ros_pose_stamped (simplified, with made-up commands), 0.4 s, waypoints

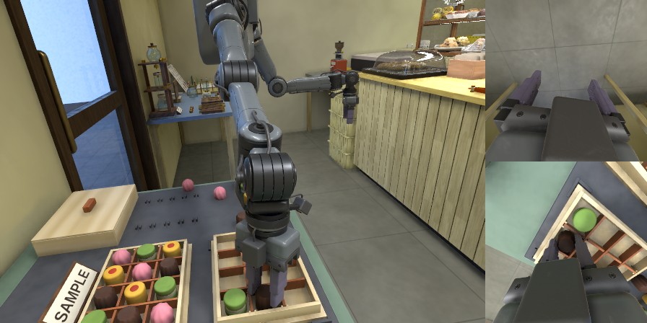R 187 -893 971, -6 -10 -99, -86 50 0, 35. L 541 286 939, 0 0 -100, 0 -100 0, 94. Base. Camera 231 -1260 1369, -16 91 -39, 99 14 -8
right_pose: {position: {x: 0.1868, y: -0.8926, z: 0.9713}, orientation: {x: 0.497, y: -0.866, z: 0.028, w: 0.052}}
right_gripper: {position: 0.0353}
left_pose: {position: {x: 0.5411, y: 0.2857, z: 0.9390}, orientation: {x: 1.000, y: 0.000, z: 0.000, w: 0.000}}
left_gripper: {position: 0.0940}
base: {forward: 0.0000, left: 0.0000, turn_left: 0.000}

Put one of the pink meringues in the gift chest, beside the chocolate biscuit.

right_pose: {position: {x: 0.1867, y: -0.8925, z: 0.9714}, orientation: {x: 0.497, y: -0.866, z: 0.028, w: 0.052}}
right_gripper: {position: 0.0483}
base: {forward: -0.0001, left: 0.0000, turn_left: 0.000}
